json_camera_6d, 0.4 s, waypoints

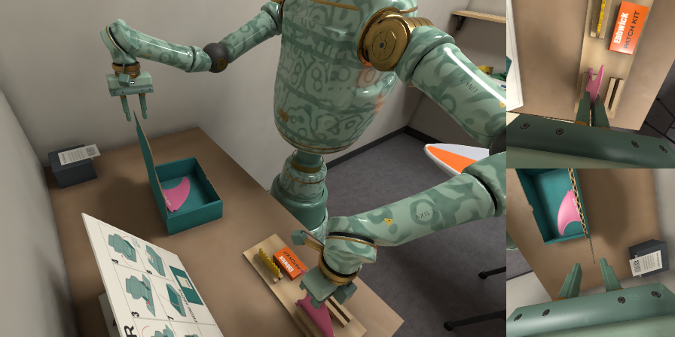R -350 -160 791, -7 80 59, -87 24 -44, 34. L 138 278 557, -10 78 62, 83 -28 48, 5. Base. Camera 1422, 8 -78 -62
{"right": {"position": [-0.350, -0.160, 0.791], "rotation": [0.493, 0.543, -0.680, -0.867, 0.240, -0.436], "gripper": 0.034}, "left": {"position": [0.138, 0.278, 0.557], "rotation": [-0.550, -0.560, 0.619, 0.829, -0.279, 0.484], "gripper": 0.005}, "base": [0.000, 0.000, 0.000]}

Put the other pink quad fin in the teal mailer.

{"right": {"position": [-0.350, -0.160, 0.791], "rotation": [0.493, 0.543, -0.680, -0.867, 0.240, -0.436], "gripper": 0.034}, "left": {"position": [0.138, 0.279, 0.558], "rotation": [-0.549, -0.560, 0.620, 0.830, -0.279, 0.483], "gripper": 0.002}, "base": [0.000, 0.000, 0.001]}
